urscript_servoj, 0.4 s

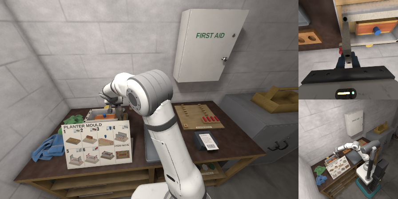R joints -37 26 95 -35 36 -119, 619 331 230, 56 0 -83, 0 100 0, 19. Torso joints 477. Base. Head -5 36. Camera 11 143 704, 81 -7 -59, -9 -100 0
servoj([-0.6499, 0.4487, 1.6560, -0.6071, 0.6309, -2.0723])
rq_move(212)
set_torso([0.477])
set_base([0.000, 0.000, 0.0000])
set_head([-0.0861, 0.6272])

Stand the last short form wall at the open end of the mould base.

servoj([-0.6495, 0.4961, 1.7081, -0.6977, 0.5517, -1.9646])
rq_move(255)
